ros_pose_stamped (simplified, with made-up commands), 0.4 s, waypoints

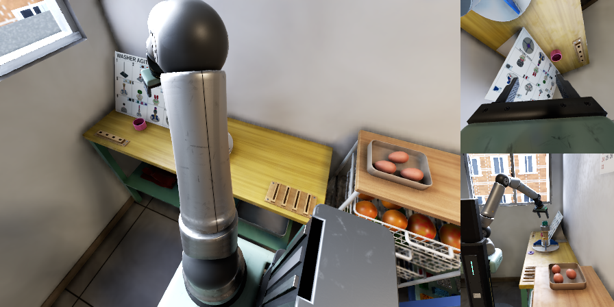R 477 -437 262, 46 -25 -85, 50 86 1, 78. Camera -37 80 711, 25 -58 -77, -92 -40 0
pose: {position: {x: 0.4768, y: -0.4370, z: 0.2615}, orientation: {x: 0.252, y: 0.928, z: -0.065, w: 0.265}}
gripper: {position: 0.0778}

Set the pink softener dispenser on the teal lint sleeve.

pose: {position: {x: 0.6096, y: -0.4301, z: 0.1662}, orientation: {x: 0.258, y: 0.950, z: -0.043, w: 0.169}}
